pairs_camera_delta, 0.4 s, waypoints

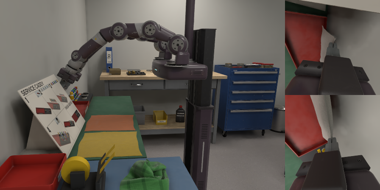R -498 -53 1491, -53 84 14, -84 -50 -21, 3. L -475 -28 1307, -54 83 14, -84 -51 -19, 2. Base. Camera 431, 1 -97 -22

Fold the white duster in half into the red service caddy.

R: position x=-8 y=+19 z=+5 rotation rx=+0.0 ry=+0.0 rz=+0.1 grip=-2 | L: position x=-9 y=+22 z=+3 rotation rx=+0.0 ry=-0.1 rz=+0.0 grip=-1 | base forward=+0 left=+0 turn_left=-0.1
